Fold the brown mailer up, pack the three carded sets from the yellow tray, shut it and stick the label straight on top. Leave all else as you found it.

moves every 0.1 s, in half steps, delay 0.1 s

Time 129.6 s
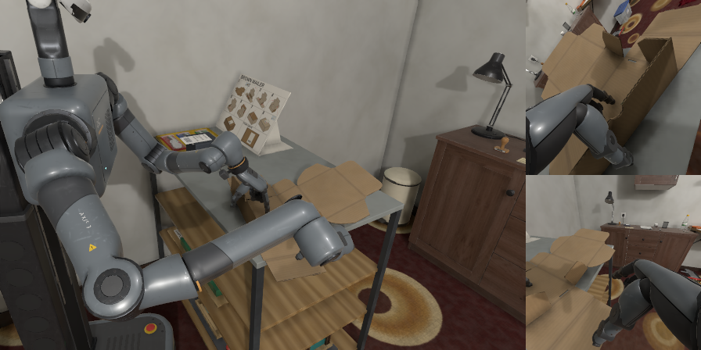C527 R539634418479580556591494542070t516488622i529604624m506544575r487540567e442607354 L494646486487599509401487496065t518508622i529397624m506456575r487460567e408629530

R517526472515524516500
R517536474525510514500
R521544477532502511500
R521546486535500513500
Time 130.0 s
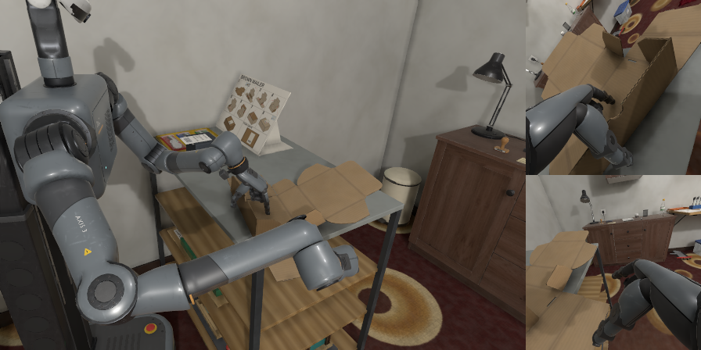C527 R542639412479568570596500529070t517488622i529604624m506544575r487540567e442610358 L494646486487599509401487496065t517508622i529397624m506456575r487460567e408629530

R518550491535500513500
R517552493534500511500
R516554497532500510500
R512554507526500509500
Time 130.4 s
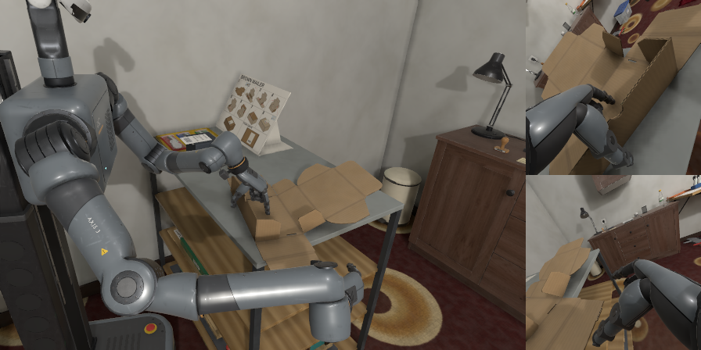C527 R546649410474545585596500530070t517488622i529604624m506544575r487540567e450612369 L494646486487599509401487496065t517508622i529397625m506456575r487460567e408629530

R504552522517500508500
R498544538509502504500
R493532548507504502500
R490516551510506505500
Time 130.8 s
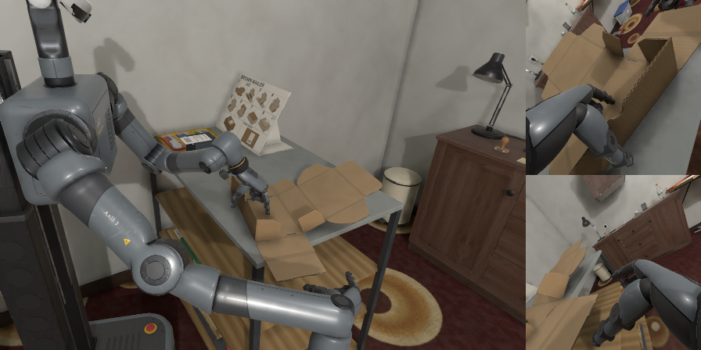C527 R546658417473532591596500529070t517488622i529604624m506544575r487540567e454613377 L494646486487599509401487496064t517508622i529397625m506456575r487460567e408629530

R490506545512508507500
R495502524
hold
hold
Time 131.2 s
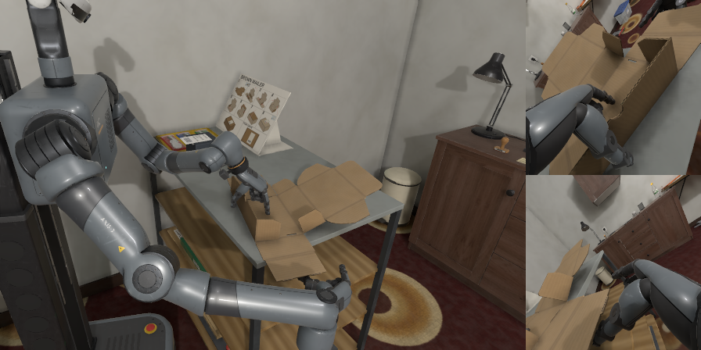C527 R544659424475526593597501525070t517488622i529604624m506544575r487540567e449617378 L494646486487599509401487496065t517508622i529397625m506456575r487460567e408629530

hold
hold
R502502501
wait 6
Lt501500500
hold
hold
hold
hold
Lt499500500
hold
hold
hold
L494518502
L490516501
R501502502 L487516499
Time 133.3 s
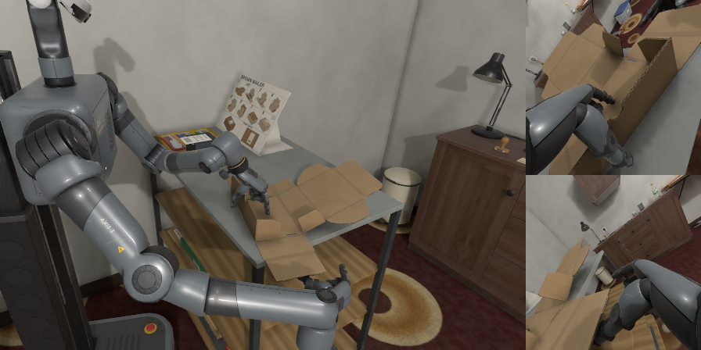C527 R544659424475526593597501525070t517488622i529604624m506544575r487540567e449617378 L494646486486599509401487496065t517508622i529397624m506456575r487460567e408629530

L487514499
hold
hold
hold
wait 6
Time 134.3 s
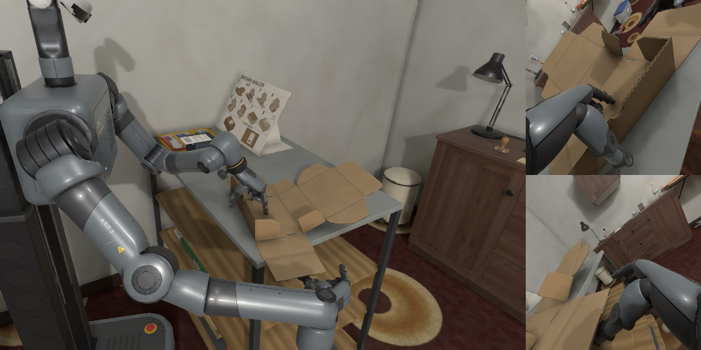C527 R544659424475526593597501525070t517488622i529604624m506544575r487540567e449618377 L493646485486599509401486495065t517508622i529397624m506456575r487460567e408629530

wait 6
Lt501500500
R505490503498500507500 L492516500
R507472510495500518500e498490478 L489518499
R507458519493500527500e498486471 L489518499
R506456521492500529500e503486474
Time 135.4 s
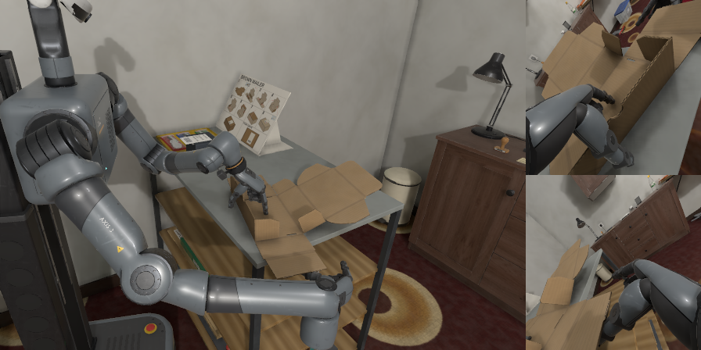C527 R545654427472526593596514525070t516487622i529604624m506544575r487540567e449616374 L492646485486599509401487495065t518508622i529396624m506456575r487460567e407629530

R502462529487496527500 Lt499500500
R498470542482492518500t501499500
R491480557480490510500
R487488564479488506500
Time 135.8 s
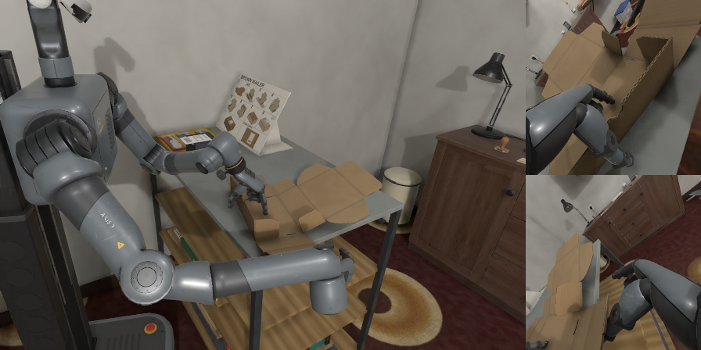C527 R543647435464532587591531527071t516486621i529604624m506544575r487540567e451613371 L492646485486599509401487495065t518508622i529396624m506456575r487460567e407629530

R486490567479484506500
R487490568481480506500t502501501
R488494568485478504500
R488494568487476506500t503502501
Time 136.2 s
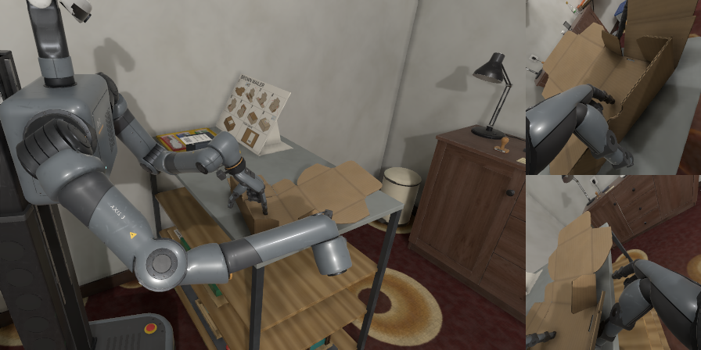C527 R540646449450542576585538535071t516486621i529604624m506544575r487540567e457609377 L492646485486599509401487495066t517508622i529396624m506456575r487460567e407629530

R489494555492480507500
R491494534498488507500
R485492515502496508500t502503501
R476484505509504510500t502503501 L494518500
